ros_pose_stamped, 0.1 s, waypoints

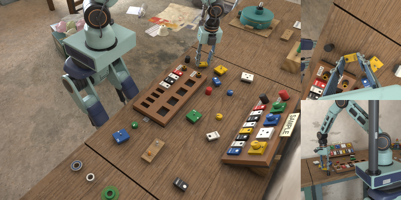R 412 312 41, 0 0 -100, 71 70 0, 45. Base. Camera 770 -602 777, -41 54 -74, 79 61 2
pose: {position: {x: 0.4119, y: 0.3123, z: 0.0412}, orientation: {x: 0.386, y: 0.922, z: -0.002, w: 0.001}}
gripper: {position: 0.0445}
base: {forward: 0.0000, left: 0.0000, turn_left: 0.000}

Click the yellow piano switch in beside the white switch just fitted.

pose: {position: {x: 0.4050, y: 0.2699, z: 0.0867}, orientation: {x: 0.224, y: 0.975, z: -0.001, w: 0.002}}
gripper: {position: 0.0337}
base: {forward: 0.0001, left: -0.0001, turn_left: 0.000}
